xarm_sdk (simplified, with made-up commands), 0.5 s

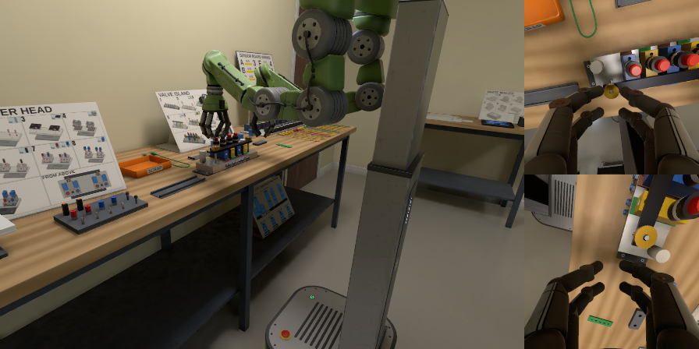R 482 -173 111, -1 -1 -100, 96 27 -1, 22, tips 18 -19 146, 18 19 147, -18 19 147, -18 -19 147. L 512 109 144, 0 0 -100, -21 -98 0, 22, tips 18 19 147, 18 -19 147, -18 -19 147, -18 19 147. Base. Camera -243 961 397, 50 -80 -34, -84 -55 4
right.set_servo_cartesian([482.0, -173.2, 110.9, -179.6, 0.2, 105.7])
right.set_gripper_position(149)
right.move_thumb(18.4, -19.2, 146.3)
right.move_index(18.4, 18.8, 146.6)
right.move_middle(-18.4, 19.2, 146.7)
right.move_ring(-18.4, -19.1, 146.8)
left.set_servo_cartesian([512.1, 109.0, 143.8, 179.8, 0.0, -11.9])
left.set_gripper_position(148)
left.move_thumb(18.4, 19.0, 146.6)
left.move_index(18.4, -19.0, 146.8)
left.move_middle(-18.4, -19.0, 146.8)
left.move_ring(-18.4, 19.0, 146.8)
base.move(0.0, 0.0, 0.0)

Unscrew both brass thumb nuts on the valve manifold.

right.set_servo_cartesian([511.6, -109.5, 142.1, -180.0, 0.0, 63.7])
right.set_gripper_position(152)
right.move_thumb(18.4, -19.0, 147.1)
right.move_index(18.4, 19.3, 146.9)
right.move_middle(-18.4, 19.4, 146.9)
right.move_ring(-18.4, -18.8, 147.0)
left.set_servo_cartesian([512.7, 109.3, 143.9, 180.0, -0.1, -11.8])
left.set_gripper_position(146)
left.move_thumb(18.4, 18.7, 146.4)
left.move_index(18.4, -19.0, 146.2)
left.move_middle(-18.4, -19.0, 146.2)
left.move_ring(-18.4, 19.0, 146.2)
